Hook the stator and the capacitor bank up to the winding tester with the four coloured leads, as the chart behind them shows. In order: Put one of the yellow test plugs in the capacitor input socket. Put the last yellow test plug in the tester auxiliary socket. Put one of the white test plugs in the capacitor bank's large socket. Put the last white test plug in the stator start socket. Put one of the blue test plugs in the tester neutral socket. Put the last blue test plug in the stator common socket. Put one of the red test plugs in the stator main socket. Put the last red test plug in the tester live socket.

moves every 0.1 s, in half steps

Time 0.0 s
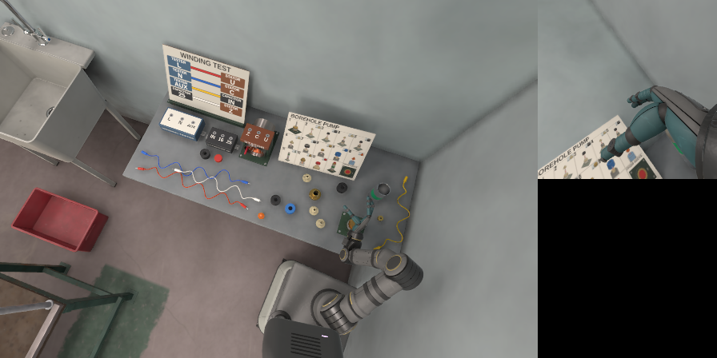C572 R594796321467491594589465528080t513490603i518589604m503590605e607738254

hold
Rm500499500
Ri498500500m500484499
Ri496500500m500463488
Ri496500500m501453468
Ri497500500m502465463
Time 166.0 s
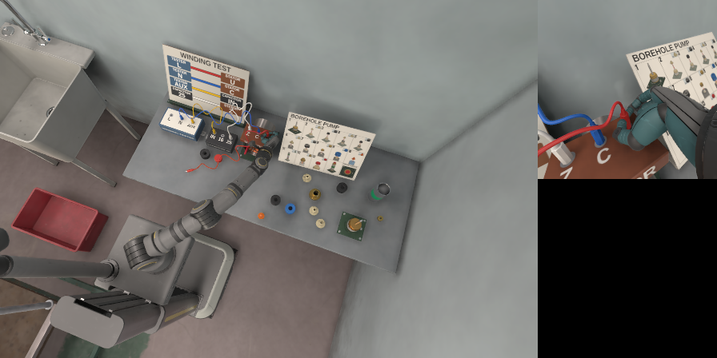C572 R505815408470554579592495539005t518526590i515549592m506538553e450764303

R508494477t500498500i500503500
R515488462t498493501i499508499m500499503
R520486451t497494501m500498506
R518486450t497497500m500498506
R514488460m500500505
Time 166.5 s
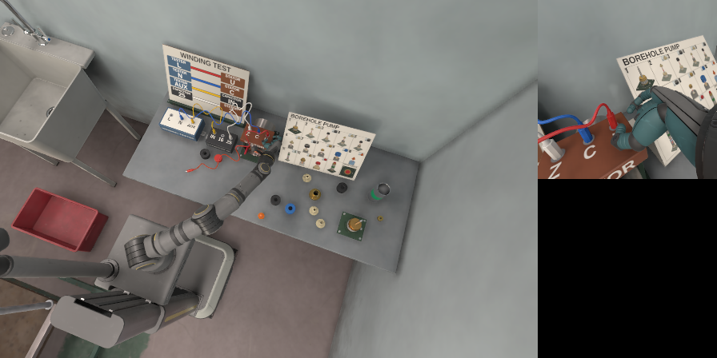C572 R508813401470554579592495538014t515520591i515558591m506536558e452761297

R509492475m500500504
hold
hold
hold
R493490495500494498500
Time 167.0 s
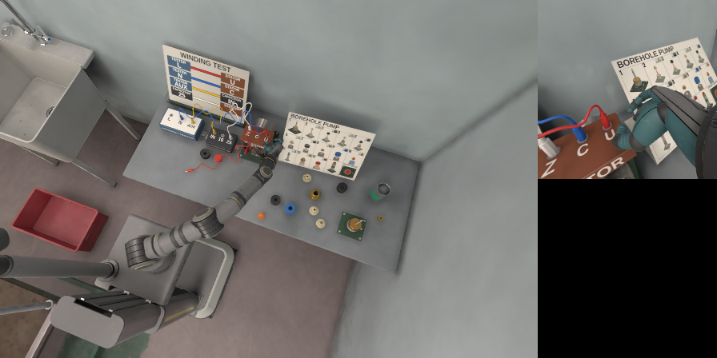C572 R509812397470554579592495539014t514521590i514558591m506536562e452759295

R482480488500488498500
R464466477499478496500
R447458469497468493500
R431458464498460491500
R420466462496454491500
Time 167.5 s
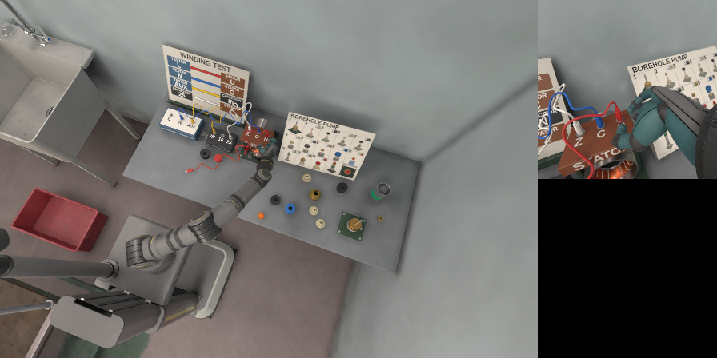C572 R499805392458556571583492555014t514521590i514558591m506536562e452752290

R413480465495452493500
R406490468495450493500
R405498474495452493500
R402504479495452493500
R403510485493452493500
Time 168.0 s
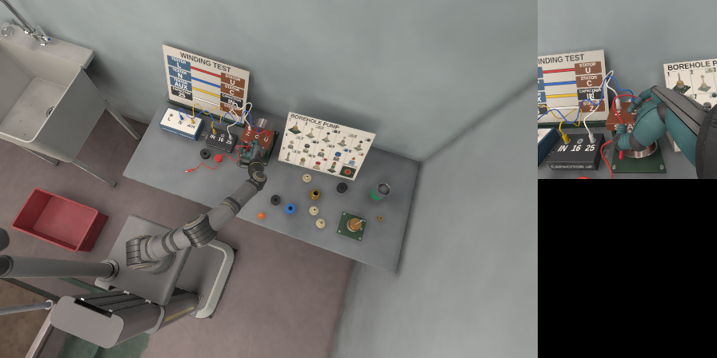C572 R480804386441561552560490580014t514521590i514558591m506536562e449745286

R405516488493450493500
R406524490493450493500
R406530490493450495500
R408536490493452495500
R410540491493452495500
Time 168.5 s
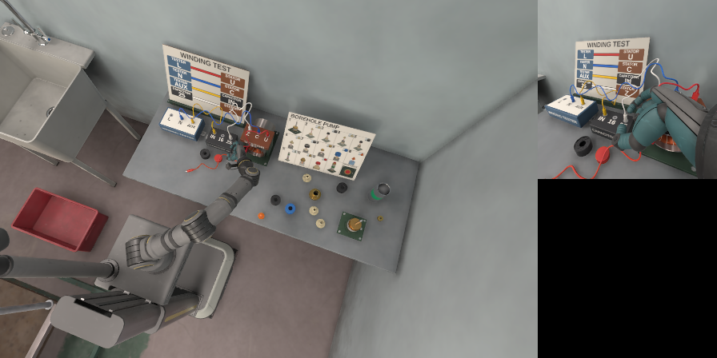C572 R460810383430566526528492596014t514521590i514558591m506536562e448744289

R412544493493452495500
R412546493493452495500
R412550493493452495500
R412554491494452497500
R410562491494452497500
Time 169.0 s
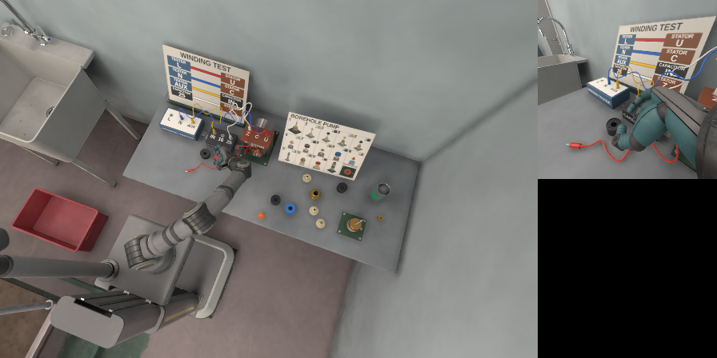C572 R441820381428570498494496600014t514521590i514558591m506536562e447748297

R408572490494454497500
R410582491494460497500
R416590490494468497500
R431588491496478497500
R445582491
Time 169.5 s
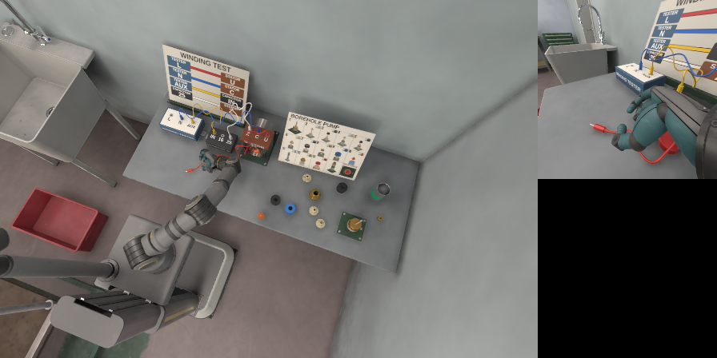C572 R424838378432570479470500595014t514521590i514558591m506536562e446757306

R460568494
R472554497
R482534499
hold
hold
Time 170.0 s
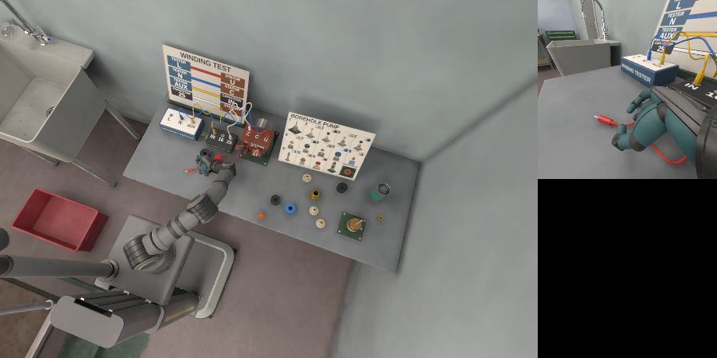C572 R419847377433571478469500595014t514521590i514558591m506536562e446763308

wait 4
R490504498
R480510496500502500500
R462520495500504500500
R452526493500506500500
R452530493500506500500
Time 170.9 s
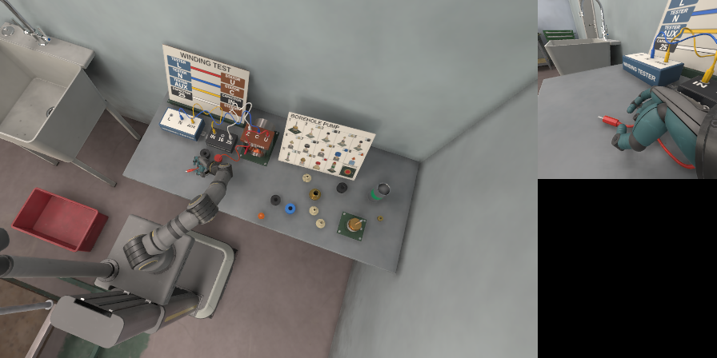C572 R415849377433571479470500596014t514521590i514558591m506536562e446763308

R460530494
R474528495
R484524497
hold
hold
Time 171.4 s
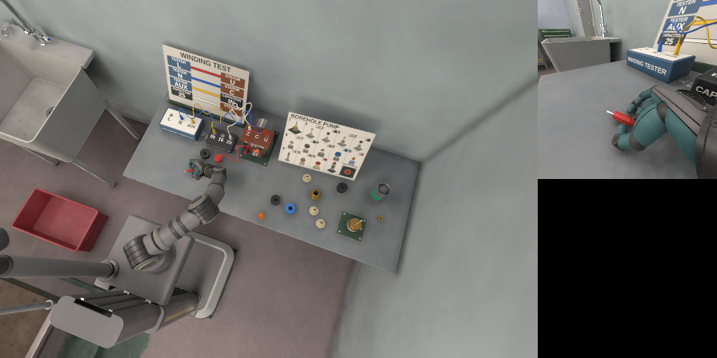C572 R409855376432571480472500596014t514521590i514558591m506536562e447766308

R500502500m500501501
Rt500503500i500498500
Rt500505500i500496500
hold
Ri500496500
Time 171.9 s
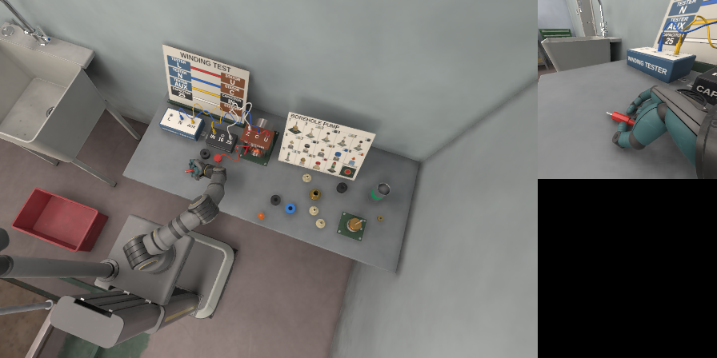C572 R409855376432571480472500596009t515524590i515555591m506537563e447766308

Rt499497500i500496500
Ri500496501
Ri500496500
Ri500496500
Ri501495500
